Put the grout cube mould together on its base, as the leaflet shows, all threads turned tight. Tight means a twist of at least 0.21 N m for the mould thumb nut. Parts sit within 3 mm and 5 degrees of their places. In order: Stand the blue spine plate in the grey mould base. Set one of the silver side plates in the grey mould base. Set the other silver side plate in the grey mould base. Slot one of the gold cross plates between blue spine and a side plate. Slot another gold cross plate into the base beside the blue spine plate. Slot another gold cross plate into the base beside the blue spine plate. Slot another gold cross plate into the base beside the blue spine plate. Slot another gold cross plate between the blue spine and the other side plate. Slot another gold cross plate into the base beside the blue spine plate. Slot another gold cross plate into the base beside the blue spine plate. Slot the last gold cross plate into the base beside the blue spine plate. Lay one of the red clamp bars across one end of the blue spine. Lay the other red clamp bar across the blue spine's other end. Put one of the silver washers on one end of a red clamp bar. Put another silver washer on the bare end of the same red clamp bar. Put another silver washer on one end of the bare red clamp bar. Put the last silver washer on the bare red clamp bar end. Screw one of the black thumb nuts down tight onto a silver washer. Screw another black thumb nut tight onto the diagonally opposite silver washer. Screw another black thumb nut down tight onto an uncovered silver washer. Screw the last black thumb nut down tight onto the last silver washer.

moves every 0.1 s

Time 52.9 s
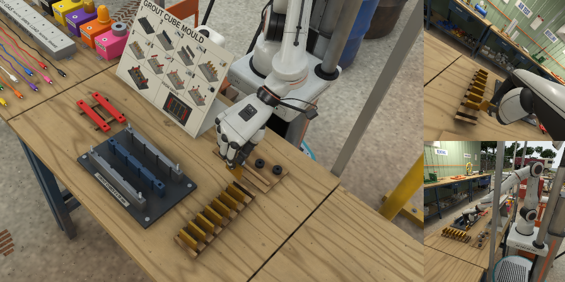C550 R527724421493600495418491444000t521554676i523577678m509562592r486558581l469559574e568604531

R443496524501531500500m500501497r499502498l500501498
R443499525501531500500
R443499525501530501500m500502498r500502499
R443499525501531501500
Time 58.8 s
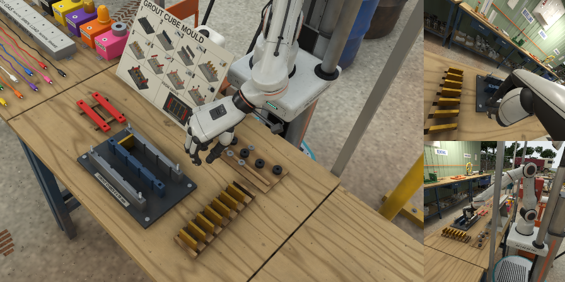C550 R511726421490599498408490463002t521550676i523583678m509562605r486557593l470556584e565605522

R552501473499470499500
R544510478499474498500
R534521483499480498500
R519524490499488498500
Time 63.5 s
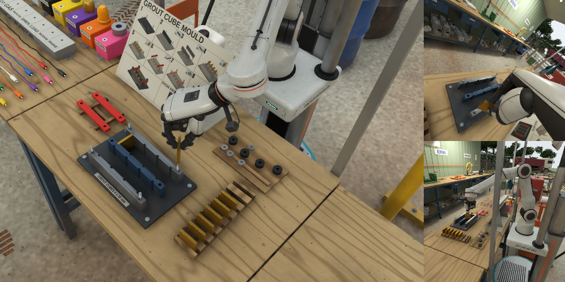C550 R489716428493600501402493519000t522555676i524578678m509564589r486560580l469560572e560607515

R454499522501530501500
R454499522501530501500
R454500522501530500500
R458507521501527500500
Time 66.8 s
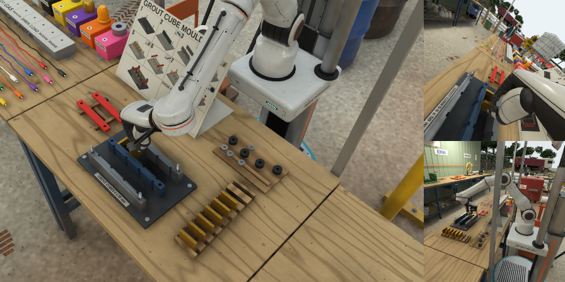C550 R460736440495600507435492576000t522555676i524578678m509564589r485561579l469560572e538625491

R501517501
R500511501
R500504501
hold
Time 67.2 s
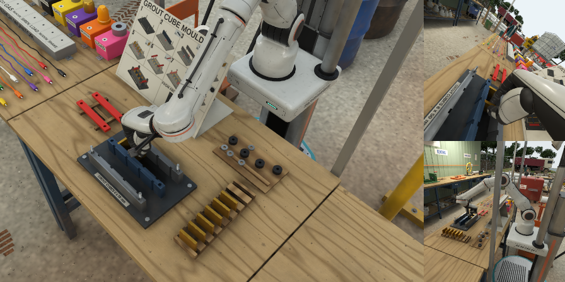C550 R460741440495600507435492575000t523555676i524578678m509564589r485561579l469560572e537627490

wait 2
R500500501t502508497i501492497
Rt501500500i500499500
Rt500499500i500501500
R501498502t500499500i500502500
R501490502t500498500i500502500
R502479500
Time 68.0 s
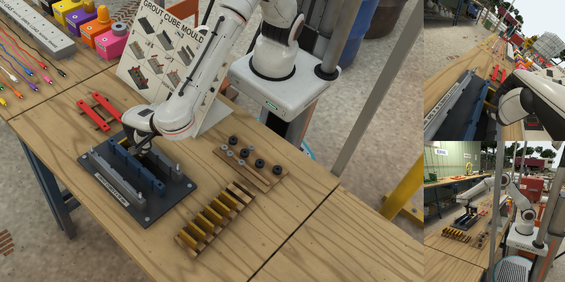C550 R461738441495600507435492576000t522552676i524581678m509564590r485561579l469560572e537626490

R508465496500495500500i500501500
R516460492500488500500t500499500i499501500m500498504r500498505l501498505
R528473485500480501500t500498500i499502500m500499505l500498504
R538491479500473501500t499498500m500498510r500498510l501497508
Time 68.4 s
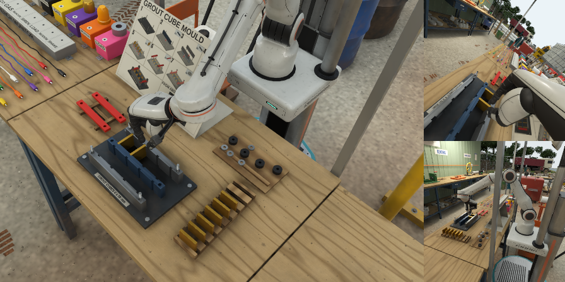C550 R470725435493600505419491558001t522550676i523583678m509563594r486559584l469558576e545618497

R543500476500470500500i499501500m500500507l500499505
R543500477500470500500m500500503r500499506l500501504
R542499478500470500500m499500503r500500503l501500502
R543499478499469500500m499500503r500500503l501500502
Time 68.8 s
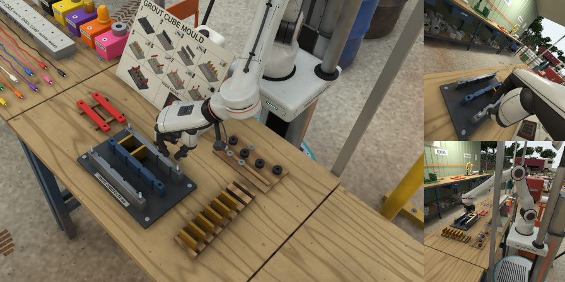C550 R489725425490599503402490516002t521550676i523583678m509562601r486558592l469557582e556612505

R543499477499469499500r500500502
R543499477499469499500m500500503l500499502
R542499477499469499500m500500503
R541499477499470499500l501499501
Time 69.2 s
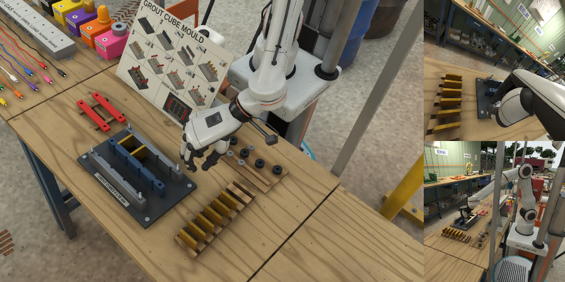C550 R508725415490599499405490469002t521550676i523583678m509562605r486557593l469556584e563607514

R541499477499470499500l501500501
R540501478499470499500m500500501l501500501
R536511480498473499500
R528521484498479499500
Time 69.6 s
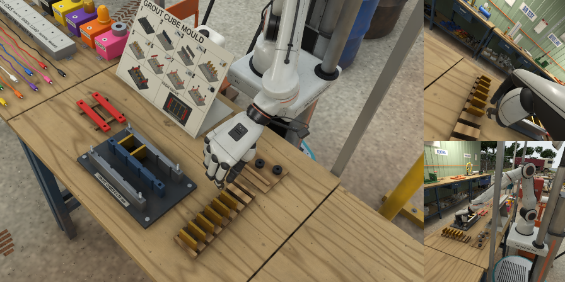C550 R525729406491599495426490434002t521550676i523583678m509562606r486557593l470556585e565606518

R516524491499488498500
R506521498499495498500
R500512501
R499503501
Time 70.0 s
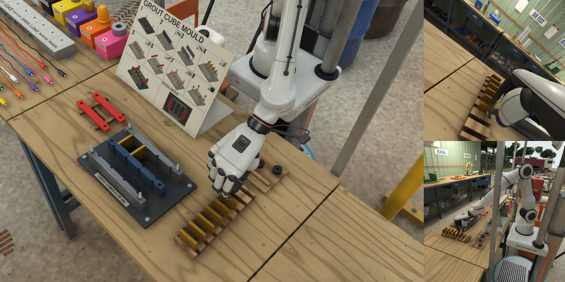C550 R528736404493600494432491428002t521550676i523583678m509562606r486557594l470556585e564608513

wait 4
R499499501
hold
hold
hold
R499504501
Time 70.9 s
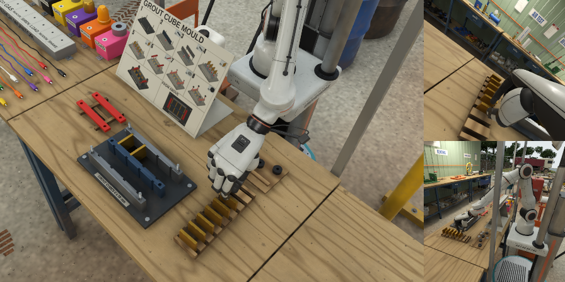C550 R528736404493600493431491428002t521550676i523583678m509562606r486557594l470556585e564608513

R499510500
R500512500
R500510501
R500506501
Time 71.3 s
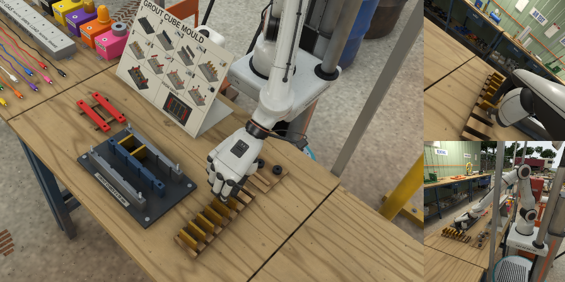C550 R528741404494600493431491428002t521550676i523583678m509562606r486557594l470556585e564609510

R500501501
hold
hold
Rt500501500i500498500
Rt500503500i500495500
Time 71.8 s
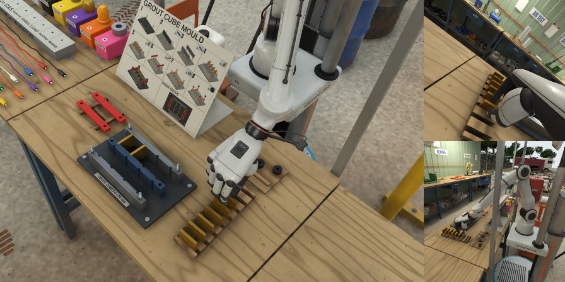C550 R528741404493600493431491428002t521550676i523583678m509562606r486557594l470556585e564609509

hold
Rt500503500i501495500
Rt500503500
Rt500503499i501496498m500500499l500500499
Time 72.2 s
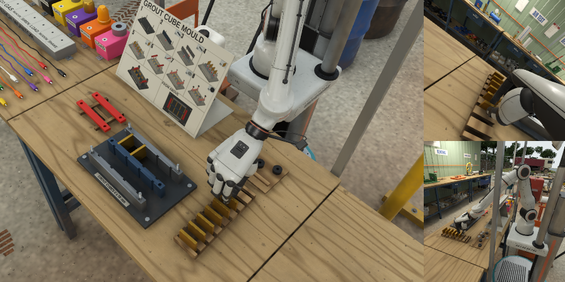C550 R528741404493600493431491428000t522552676i523579679m509562606r486557594l470556585e564609509

Rt501509497i502489496m500500496r500500497l500500497
Rt502516494i503483493m500499495r500500496l501500496
R500497501t502517494i503483493m500500495r500500496l501501496
R500490501m500500495r500500496l501501496
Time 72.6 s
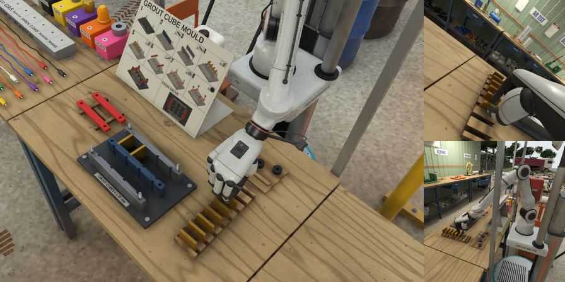C550 R528741404493600493431491428000t522554676i524577678m509562601r486557590l470556581e564609509

R500479501i502483494m500500496r500500496l501501497
R500463502m500500496r500501496l501501497
R498452503500502500500m500500496r500501496l500501497
R490450506501508500500m500500496r500501496l500501497
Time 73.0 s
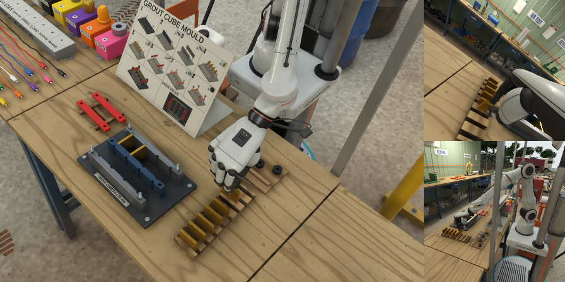C550 R527727404493599493430490429000t522554676i523577678m509562595r486558585l470558576e565606518

R482457510501515499500m500500496r500501496l500501497
R474475514501522499500m500501496l500501497
R467491517501527500500r499502498
R464499518501530500500t502517494m500501498r499502498
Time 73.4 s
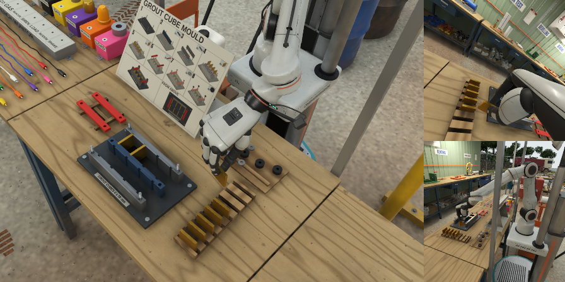C550 R516716409492600496412491454000t522553676i523577678m509563590r486559581l469559573e565605521

R464499518501530500500
R465499519501530500500
R464500519501530501500
R464500518501529501500
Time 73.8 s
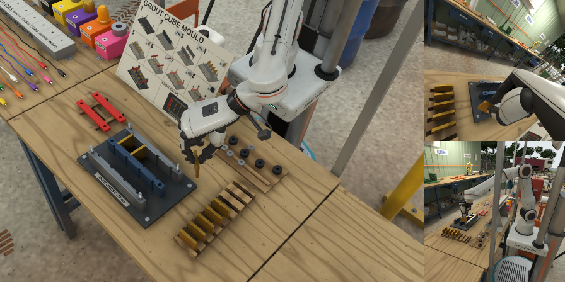C550 R501716416493600499400493496000t521553676i523577678m509564590r486560580l469559572e562608513

R463499519501530500500
R464499519501530500500
R464500519501530501500
R463500520501530501500
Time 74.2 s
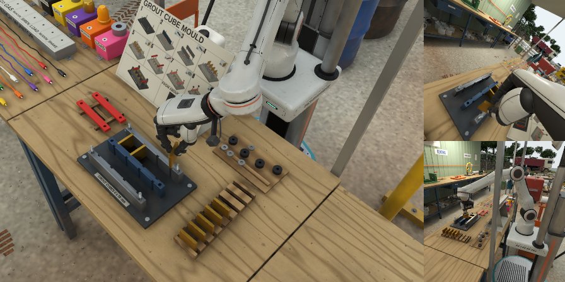C550 R485716424494600503409493540000t521553676i523577678m509564590r486560580l469559572e555613502

R464501519500529500500
R469511517500525500500
R475522514501520501500
R486524508501512501500
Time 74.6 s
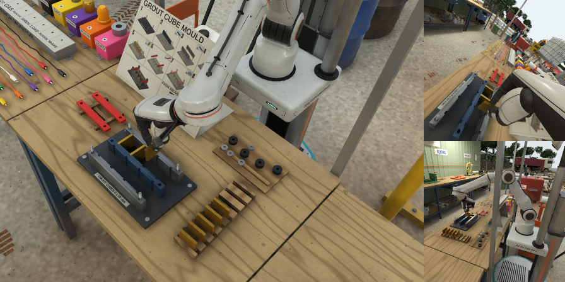C550 R472721430496600505430493571000t521553676i523577678m509564590r486560580l469559572e545621493

R496518503
R500509502
hold
hold
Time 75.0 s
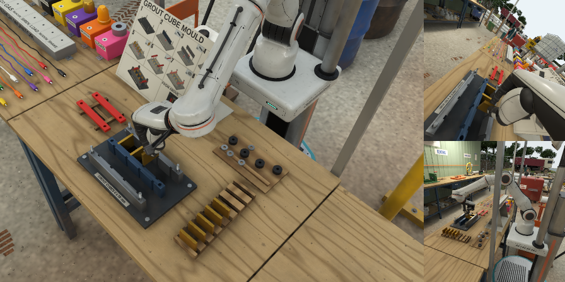C550 R470726430495600506432493573000t521553676i523577678m509564590r486560580l469559572e543623491

R500499501
hold
hold
R501498501
hold
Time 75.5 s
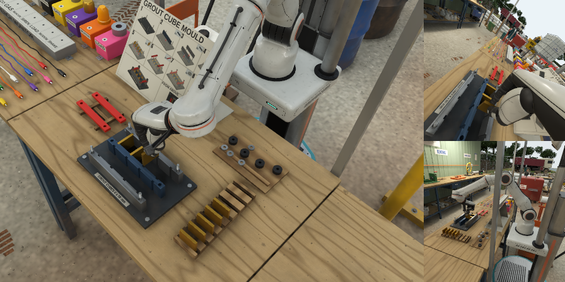C550 R470726430495600506432493573000t521553676i523577678m509564590r486560580l469559572e543624491

R501499501
Rt504517494r500501499
hold
hold
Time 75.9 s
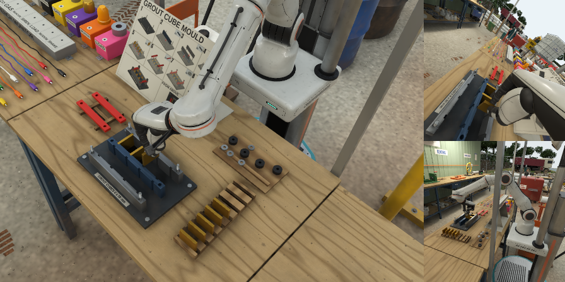C550 R471726430495600506432493573000t522553676i523577678m509564590r486561579l469559572e543624490

R500500502
R499502502
R499504502500500501500
R500504501
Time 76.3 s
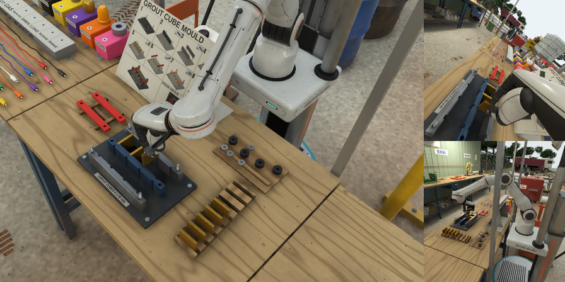C550 R470728431495600506432492573000t522553676i523577678m509564590r486561579l469559572e543624490

R500503501
hold
hold
hold
hold
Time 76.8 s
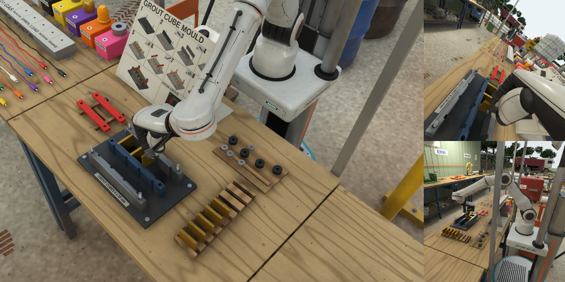C550 R470729431495600506432492573000t522553676i523577678m509564590r486561579l469559572e543624490

R501506501
R501514501
R500520501
R500521501
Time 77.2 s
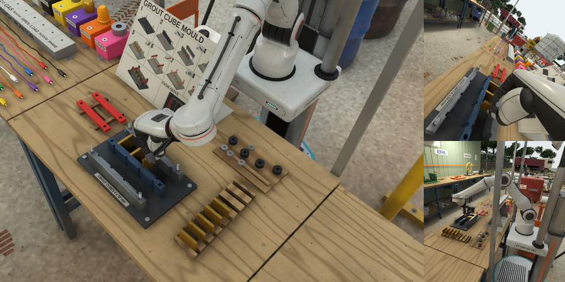C550 R470735430495600506432492573000t522553676i523577678m509564590r486561579l469559572e542626488

R500517502
R500510502
R500504502
R500500501
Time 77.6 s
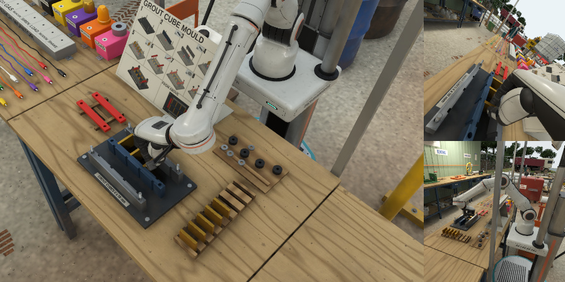C550 R470740431494600506432492573000t522553676i523576678m509564590r486561579l469559572e541628486

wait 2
R500500501t501509497i501492497
R500501501t501500500i500499500
R500500501t500499500i500501500
R500498501t500499500i500502500
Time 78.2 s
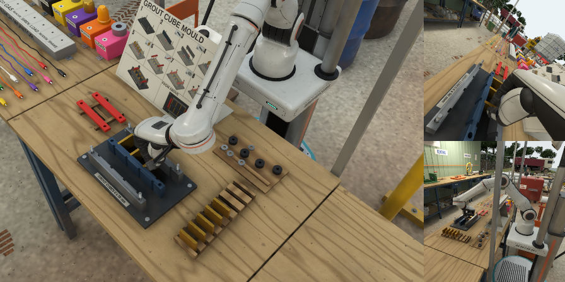C550 R470740431494600506432492573000t522551676i523578678m509564590r486561579l469559572e541628486

R500490502t500498500i500502500
R501479501i500502500
R507466497500495500500
R514462493500488500500i499504500m500500503r500499502l500499502
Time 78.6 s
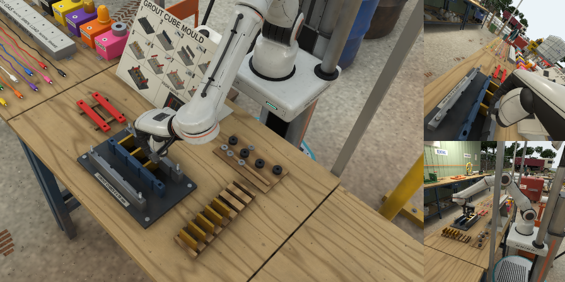C550 R472730429494600505428492569001t522550676i523580678m509564590r486561579l469559572e543624489

R522474487500480500500m500500506r500497509l501497508
R529490482501473500500m500499505r500499507l500499506
R533499479501471501500m500498509r500499504l500499503
R534499479500470501500m500500506r500500503l501498504
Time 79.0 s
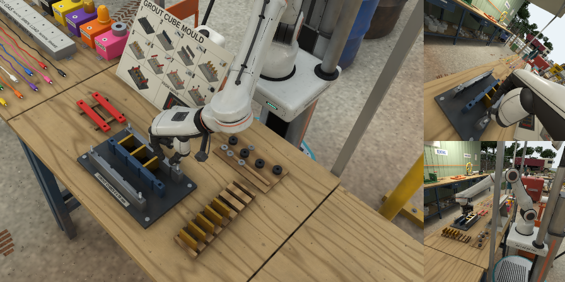C550 R485726421492600504407491536002t522550676i522583678m509562599r486558587l469557579e553617497

R533499480499470500500m500502505
R532499480499470500500m500500503r500500503l501499505
R532499480499470500500m500500503r500500503
R533499480499470499500r500500503
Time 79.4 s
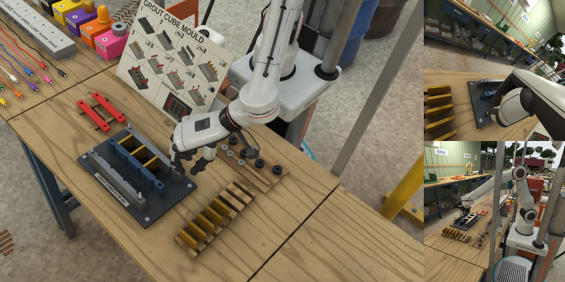C550 R500726412490600500401490490002t522550676i522583678m509563603r486558591l470555584e559611505

R532499480499470499500m500500502r500499502
R532499480499470500500r500499502
R532499480499470500500m500499501
R531501480499471499500
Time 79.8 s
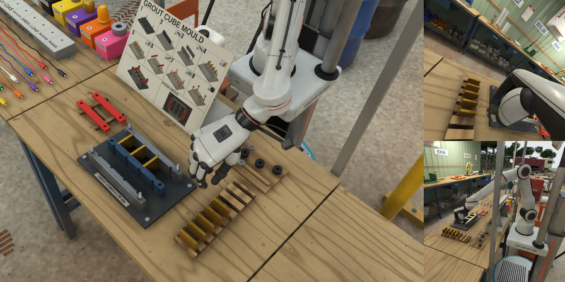C550 R514726403491600497415490448002t522550676i522583678m509562605r486557594l470555584e563608511

R527510482499474499500
R522521486498479499500
R513524493498488499500
R504520499499496499500
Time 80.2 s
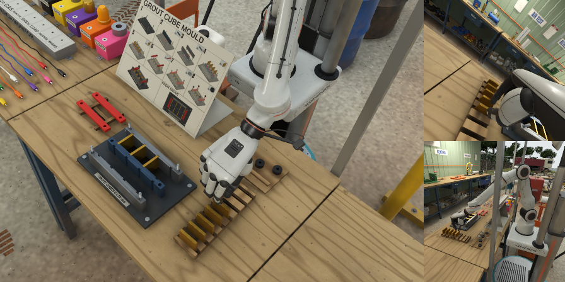C550 R522734398492600494431490428002t522550676i522583678m509562605r486557594l470555584e563609510

R500510500
R499503501499500499500
hold
R499499502
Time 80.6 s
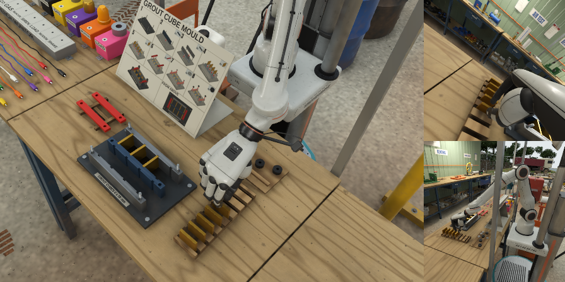C550 R522736398493600493431491428002t522550676i522583678m509562605r486557594l470555584e562610508

R499500502
R499504501
R499509500
R499512500500500499500
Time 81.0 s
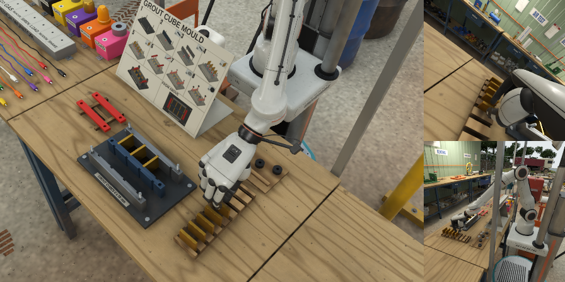C550 R522739398493600494431491428002t522550676i522583678m509562605r486557594l470555584e562610506

R499510501
R500505502
hold
R500499501
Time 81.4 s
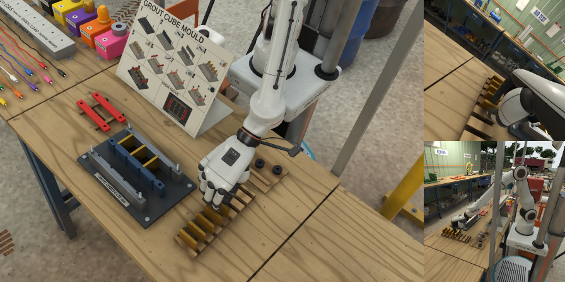C550 R522741398494600494431491428002t522550676i522583678m509562605r486557594l470555584e561611505

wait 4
R499498502
hold
hold
hold
Rt500503500i501495500
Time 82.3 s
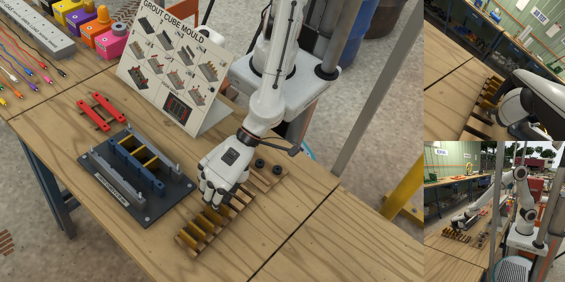C550 R522741398494600494431491428002t522550676i522583678m509562605r486557594l470555584e561611505

R500499501
Rt500503501i501495500
Rt499503500i500497500
Rt500503499i500496499
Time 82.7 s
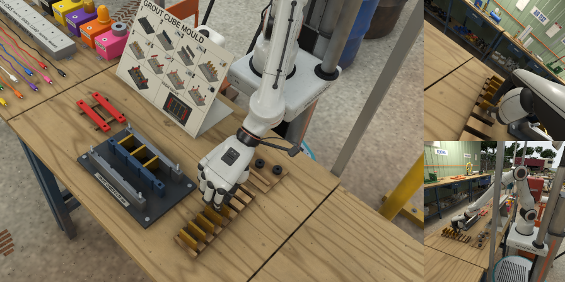C550 R522741398494600494431491428000t521552677i523579679m509562605r486557594l470555584e561611505

Rt501509497i502489496m500500496r500500496l501501497
Rt502516494i503482493l501501496
Rt502517494i503483493m500500495r500500496
R500494501t502518494i503482493m500500495r500500496l501501496
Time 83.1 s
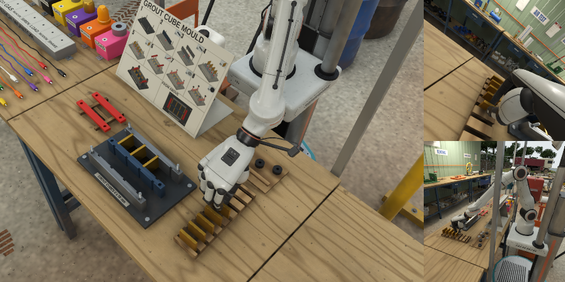C550 R522741398494600494431491428000t522553676i523577678m509562600r486557589l470556581e561611505

R500485501r500500496
R500471501m500500496r500501496l501501497
R500456502m500500496r500501496l500501497
R497450504500504500500
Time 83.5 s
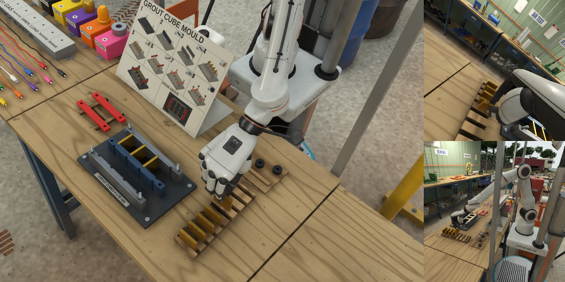C550 R522730398494600493431491428000t522553676i524577678m509562595r486558585l470557577e563608512

R491452507500512500500m500500496r499501496l500501497
R484465511501520499500
R478483513501525499500m500501497r499501497l500501498
R476497515501528500500
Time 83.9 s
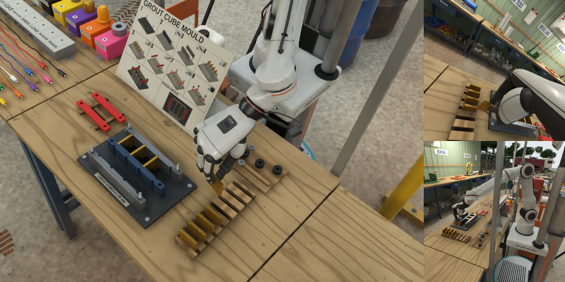C550 R515715402493600495415492449000t522553676i524577678m509563591r486559581l469559573e564607516

R475500515501530500500m500501498r500502498l500501499
R475499516501530500500
R474499516501530501500
R474500516501530501500
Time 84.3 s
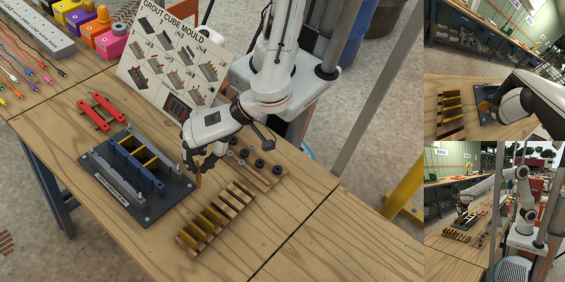C550 R503715409492600499400492497000t522553676i524577678m509564589r486560579l469560572e562610508

R474500516501530500500
R474500516501530500500
R474499516501530500500
R474500516501530500500
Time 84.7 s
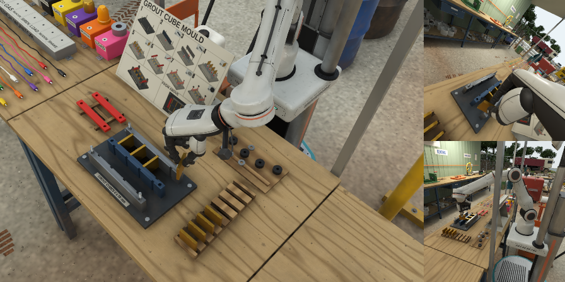C550 R492715415494600502409493540000t522553676i524577678m509564589r486560579l469560572e557615498

R473500516501530500500
R476506515501527500500
R480517513501523500500
R486524510501516500500
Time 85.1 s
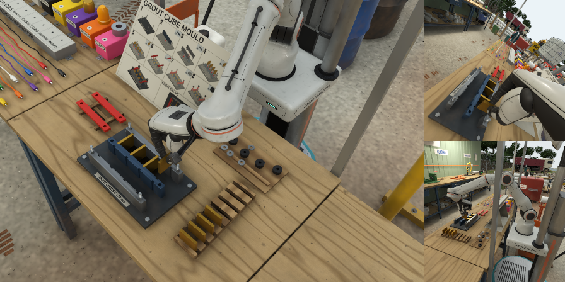C550 R482721420496600505430493571000t522553676i524577678m509564589r486560579l469560572e549623488

R493522505
R498514502500502501500
hold
R500500501
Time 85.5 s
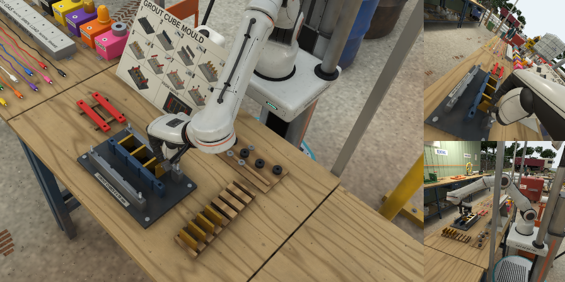C550 R481726420495600506433493574000t522553676i524577678m509564589r486560579l469560572e546627485

hold
hold
R500500502
R500502502
R501503502499499500500t503518494i502483494r499501500
